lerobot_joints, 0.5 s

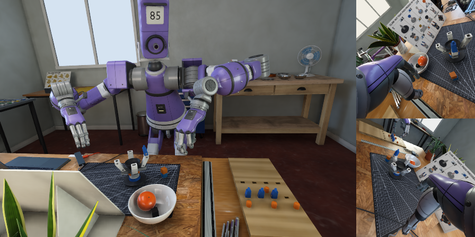R joints 42 61 6 129 82 -84 -8, 416 -258 171, 0 -1 -100, 70 71 0, 96, tips 15 -12 123, 21 106 124, 4 106 125, -13 107 122. L joints 145 65 -117 124 77 -49 30, 483 179 170, -3 3 -100, -83 56 4, 30, tips 15 -25 125, 24 -69 126, 6 -69 125, -10 -40 66. Torso joints 355. Base. Camera 1081 223 479, -94 -11 -32, -11 99 -4
{"right_j1.pos": 41.5, "right_j2.pos": 61.2, "right_j3.pos": 6.1, "right_j4.pos": 128.8, "right_j5.pos": 81.7, "right_j6.pos": -83.7, "right_j7.pos": -8.2, "right_grip.pos": 100, "right_thumb_x.pos": 15.1, "right_thumb_y.pos": -12.1, "right_thumb_z.pos": 123.0, "right_index_x.pos": 21.1, "right_index_y.pos": 105.7, "right_index_z.pos": 124.2, "right_middle_x.pos": 4.0, "right_middle_y.pos": 106.4, "right_middle_z.pos": 125.3, "right_ring_x.pos": -12.5, "right_ring_y.pos": 106.8, "right_ring_z.pos": 121.6, "left_j1.pos": 145.0, "left_j2.pos": 64.6, "left_j3.pos": -117.3, "left_j4.pos": 123.8, "left_j5.pos": 77.3, "left_j6.pos": -48.6, "left_j7.pos": 30.4, "left_grip.pos": 31, "left_thumb_x.pos": 15.2, "left_thumb_y.pos": -24.6, "left_thumb_z.pos": 124.6, "left_index_x.pos": 23.9, "left_index_y.pos": -69.3, "left_index_z.pos": 125.8, "left_middle_x.pos": 6.1, "left_middle_y.pos": -69.0, "left_middle_z.pos": 125.4, "left_ring_x.pos": -9.9, "left_ring_y.pos": -40.1, "left_ring_z.pos": 65.7, "t1.pos": 355.3, "forward.pos": 0.0, "left.pos": 0.0, "turn_left.pos": 0.0}

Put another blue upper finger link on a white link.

{"right_j1.pos": 41.1, "right_j2.pos": 61.1, "right_j3.pos": 5.9, "right_j4.pos": 128.7, "right_j5.pos": 81.3, "right_j6.pos": -83.5, "right_j7.pos": -8.4, "right_grip.pos": 100, "right_thumb_x.pos": 14.9, "right_thumb_y.pos": -12.0, "right_thumb_z.pos": 123.1, "right_index_x.pos": 21.1, "right_index_y.pos": 105.6, "right_index_z.pos": 124.3, "right_middle_x.pos": 3.9, "right_middle_y.pos": 106.3, "right_middle_z.pos": 125.3, "right_ring_x.pos": -12.6, "right_ring_y.pos": 106.7, "right_ring_z.pos": 121.6, "left_j1.pos": 142.2, "left_j2.pos": 76.8, "left_j3.pos": -119.6, "left_j4.pos": 115.9, "left_j5.pos": 74.5, "left_j6.pos": -46.4, "left_j7.pos": 25.1, "left_grip.pos": 31, "left_thumb_x.pos": 14.5, "left_thumb_y.pos": -24.1, "left_thumb_z.pos": 124.6, "left_index_x.pos": 23.9, "left_index_y.pos": -69.4, "left_index_z.pos": 125.8, "left_middle_x.pos": 6.0, "left_middle_y.pos": -68.3, "left_middle_z.pos": 125.6, "left_ring_x.pos": -10.2, "left_ring_y.pos": -40.4, "left_ring_z.pos": 65.6, "t1.pos": 358.0, "forward.pos": -0.1, "left.pos": 0.0, "turn_left.pos": 0.0}
